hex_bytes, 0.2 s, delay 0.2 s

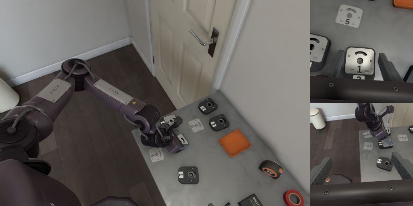R 61 576 23, -39 50 78, 90 2 44, 110. L 67 813 335, 51 81 28, 49 0 -87, 63. Camera 865, -4 84 54, 100 5 0

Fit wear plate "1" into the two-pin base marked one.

8008008008008008000007C87FA85A8117FD7E96D7
